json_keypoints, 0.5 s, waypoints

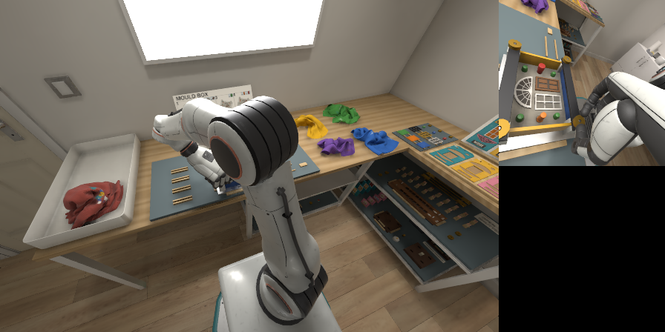R 477 94 85, 0 -1 -100, -57 -82 0, 6, tips 22 47 155, 25 85 156, 9 64 89, -14 60 80, -31 59 72. Base. Camera 15 131 669, 64 -23 -73, -34 -94 0
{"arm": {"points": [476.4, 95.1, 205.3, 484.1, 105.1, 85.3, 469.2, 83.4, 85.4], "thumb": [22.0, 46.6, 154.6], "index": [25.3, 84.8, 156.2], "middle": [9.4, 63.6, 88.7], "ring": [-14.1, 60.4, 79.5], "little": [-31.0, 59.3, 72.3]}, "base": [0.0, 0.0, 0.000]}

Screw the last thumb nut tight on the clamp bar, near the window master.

{"arm": {"points": [478.7, 94.9, 201.9, 485.7, 101.4, 81.8, 470.5, 88.4, 81.9], "thumb": [31.7, 62.7, 147.6], "index": [27.5, 72.1, 150.4], "middle": [9.4, 63.1, 89.0], "ring": [-14.5, 60.5, 79.6], "little": [-30.2, 59.0, 72.8]}, "base": [-0.1, -0.1, 0.000]}
